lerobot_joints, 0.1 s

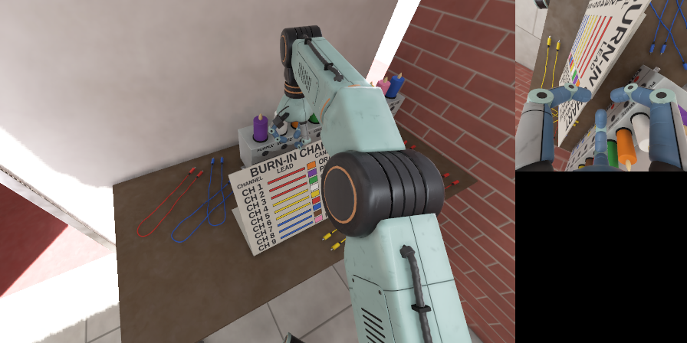R joints -40 49 35 -7 96 -17, 487 393 285, -6 -10 -99, 54 83 -12, 31, tips 0 -24 133, 20 12 133, -20 12 133. Torso joints 270. Base. Head 30 51. Camera 38 250 714, 54 32 -78, 51 -86 0
{"j1.pos": -40.1, "j2.pos": 48.8, "j3.pos": 35.0, "j4.pos": -7.2, "j5.pos": 96.3, "j6.pos": -17.2, "grip.pos": 22, "thumb_x.pos": 0.0, "thumb_y.pos": -23.9, "thumb_z.pos": 132.8, "index_x.pos": 20.3, "index_y.pos": 11.6, "index_z.pos": 132.6, "middle_x.pos": -20.3, "middle_y.pos": 11.6, "middle_z.pos": 132.6, "t1.pos": 270.3, "forward.pos": 0.0, "left.pos": 0.0, "turn_left.pos": 0.0, "pan.pos": 30.4, "tilt.pos": 51.0}

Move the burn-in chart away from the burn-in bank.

{"j1.pos": -39.8, "j2.pos": 48.8, "j3.pos": 35.0, "j4.pos": -7.1, "j5.pos": 96.3, "j6.pos": -17.5, "grip.pos": 22, "thumb_x.pos": 0.0, "thumb_y.pos": -23.8, "thumb_z.pos": 132.8, "index_x.pos": 20.1, "index_y.pos": 11.9, "index_z.pos": 133.0, "middle_x.pos": -20.1, "middle_y.pos": 11.9, "middle_z.pos": 133.0, "t1.pos": 270.4, "forward.pos": -9.4, "left.pos": 14.2, "turn_left.pos": 0.0, "pan.pos": 30.4, "tilt.pos": 51.0}
